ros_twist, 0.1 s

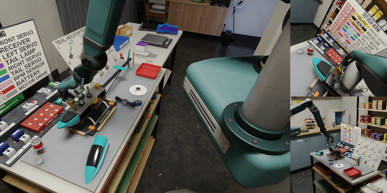R 336 516 160, 0 0 -100, 49 87 0, 11, tips 18 28 106, 18 64 108, 7 44 68. Base. Camera -188 359 604, 76 -17 -63, -18 -98 5

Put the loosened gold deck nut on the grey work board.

twist: {linear: {x: -0.241, y: 0.063, z: -0.056}, angular: {x: -0.01, y: -0.01, z: 0.43}}
gripper: {position: 0.000}
thumb: {thumb_x: 0.000, thumb_y: 0.000, thumb_z: 0.000}
index: {index_x: 0.000, index_y: 0.000, index_z: 0.000}
middle: {middle_x: 0.000, middle_y: 0.000, middle_z: -0.019}
cmd_vel: {linear: {x: 0.000, y: 0.000}, angular: {z: 0.00}}
